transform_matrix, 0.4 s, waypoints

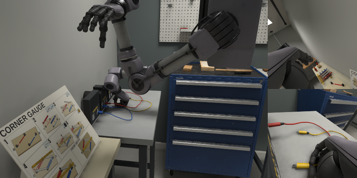R 588 -202 -2, 32 -16 -93, -68 -72 -11, 0, tips 15 36 109, 21 53 110, 5 44 74, -11 40 66, -27 38 59. L 408 406 497, 12 51 -85, -6 -85 -52, 96, tips 15 12 123, 26 -105 124, 5 -106 125, -16 -106 122, -40 -102 103. Base. Camera 52 1043 571, 31 -89 -32, -94 -33 0
right matrix: 0.659 -0.681 0.318 0.588 -0.672 -0.724 -0.159 -0.202 0.339 -0.109 -0.935 -0.002; gripper: 0.000; thumb: 0.015 0.036 0.109; index: 0.021 0.053 0.110; middle: 0.005 0.044 0.074; ring: -0.011 0.040 0.066; little: -0.027 0.038 0.059
left matrix: 0.991 -0.057 0.119 0.408 -0.111 -0.851 0.513 0.406 0.072 -0.522 -0.850 0.497; gripper: 0.096; thumb: 0.015 0.012 0.123; index: 0.026 -0.105 0.124; middle: 0.005 -0.106 0.125; ring: -0.016 -0.106 0.122; little: -0.040 -0.102 0.103
base: 0.000 0.000 0.000

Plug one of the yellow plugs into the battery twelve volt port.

right matrix: 0.665 -0.675 0.319 0.587 -0.666 -0.730 -0.156 -0.204 0.338 -0.109 -0.935 0.016; thumb: 0.016 0.045 0.104; index: 0.020 0.043 0.105; middle: 0.005 0.044 0.071; ring: -0.011 0.040 0.063; little: -0.027 0.038 0.057
left matrix: 0.991 -0.057 0.119 0.407 -0.111 -0.851 0.513 0.406 0.072 -0.521 -0.850 0.497
